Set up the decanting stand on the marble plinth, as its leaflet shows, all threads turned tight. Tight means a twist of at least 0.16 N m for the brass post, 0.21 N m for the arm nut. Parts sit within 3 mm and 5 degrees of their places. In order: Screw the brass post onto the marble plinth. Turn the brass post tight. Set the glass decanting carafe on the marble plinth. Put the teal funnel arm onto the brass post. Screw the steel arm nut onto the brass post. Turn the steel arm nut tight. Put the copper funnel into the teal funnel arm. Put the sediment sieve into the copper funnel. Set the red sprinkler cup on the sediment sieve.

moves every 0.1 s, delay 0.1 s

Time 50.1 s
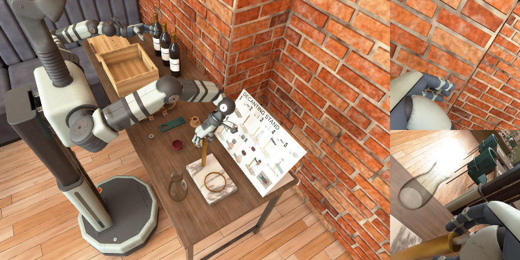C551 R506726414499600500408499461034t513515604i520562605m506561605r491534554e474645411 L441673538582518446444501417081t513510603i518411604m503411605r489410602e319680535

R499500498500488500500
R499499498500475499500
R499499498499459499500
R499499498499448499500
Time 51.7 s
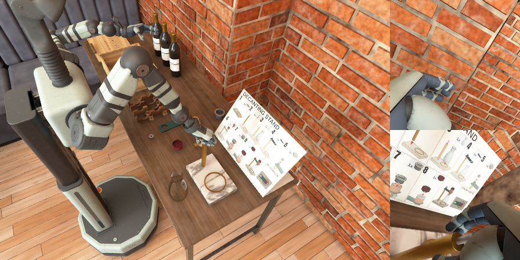C551 R506726415499600500600501494033t513516604i520562605m506562605r491534555e455614405 L441673538582518446444501417081t513510603i518411604m503411605r489410602e319680535

R501500498499455500500
R500501497499455500500
R500501497499452500500
R500501498499447500500
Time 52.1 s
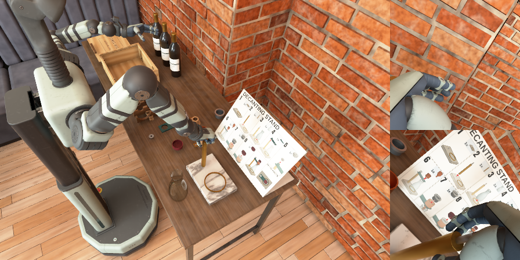C551 R506726415499600500583501556033t513516604i520562605m506562605r491534555e461614383 L441672538582518446444502417081t513510603i518411604m503411605r489410602e319680535

R500500499499445501500
R499500499499444501500
R498500499499443500500
R498500499500443500500
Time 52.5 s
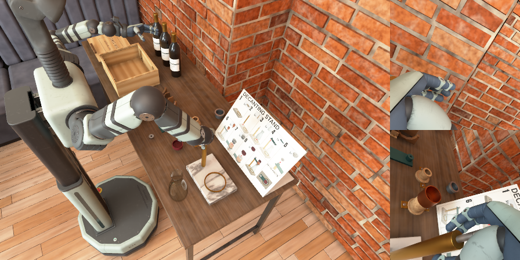C551 R506726415500600500507500600033t513516604i520562605m506562605r491534555e468623372 L441672538582518446445502417081t513510603i518411604m503411605r489410602e319680535

R498500499499443501500
R498500499499444501500
R497500499499444501500
R497499498499444500500
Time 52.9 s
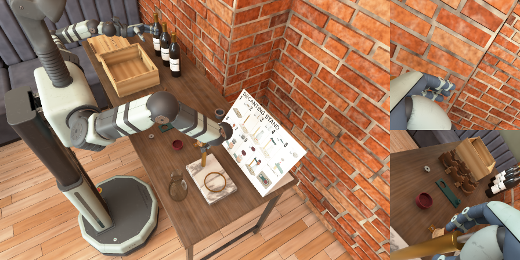C551 R506726415500600501439499579033t513516604i520562605m506562605r491534555e474631377 L441673538582518446445501417081t513510603i518411604m503411605r489410602e319680535

R497499498499444500500
R497499499498445500500
R498499499498444500500
R498499499499444500500
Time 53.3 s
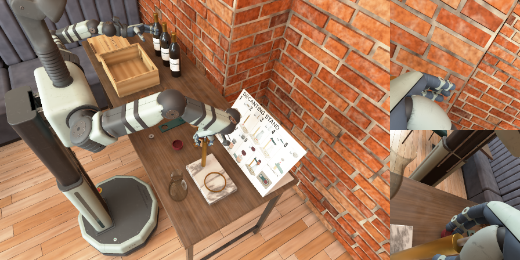C551 R506726414500600501400500510033t513516604i520562605m506562605r491534555e479640390 L441673538582518446445502417081t513510603i518411604m503411605r489410602e319680535

R498500499499445500500
R498500499498446500500e478505563
R498499500498456500500e472501560
R498498500499477500500
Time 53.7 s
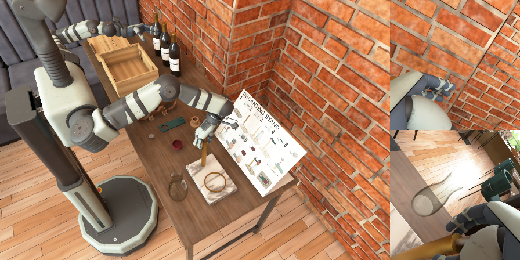C551 R506726414499600500423500436033t513516604i520562605m506562605r491534555e473644412 L441673538582518446445501417081t513510603i518411604m503411605r489410602e319680535

R499499498500493500500
hold
hold
hold
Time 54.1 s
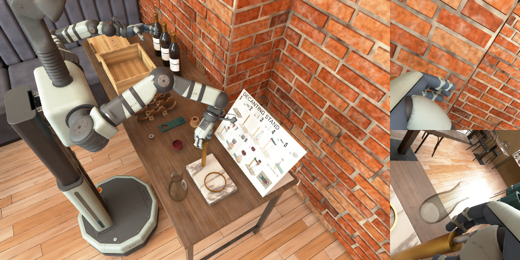C551 R506726413499600500431500427033t513516604i520562605m506562605r491534555e468644421 L441672538582518446444502417081t513510603i518411604m503411605r489410602e319680535

Rt500501500i500498500m500499500
R498499500t500504500i500495500m500496500
Ri500494500
Rt500504500i500494500m500496500
